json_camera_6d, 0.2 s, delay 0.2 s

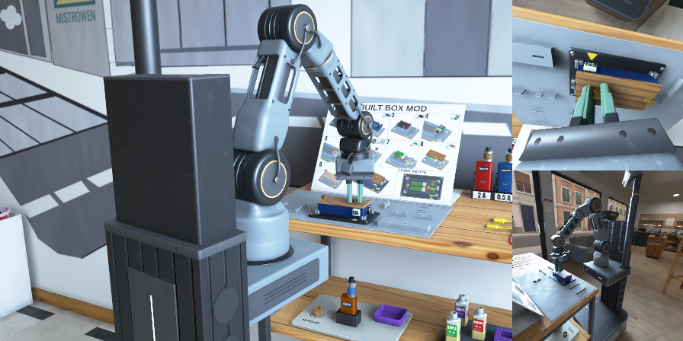R 255 67 1389, 4 98 22, -98 0 18, 13. Base. Camera 1281, -3 -98 -21
{"arm": {"position": [0.255, 0.067, 1.389], "rotation": [-0.175, 0.219, -0.960, -0.984, -0.003, 0.179], "gripper": 0.013}, "base": [0.000, 0.000, 0.000]}

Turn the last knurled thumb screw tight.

{"arm": {"position": [0.254, 0.068, 1.389], "rotation": [-0.853, 0.143, -0.502, -0.521, -0.164, 0.838], "gripper": 0.000}, "base": [0.000, 0.000, 0.000]}
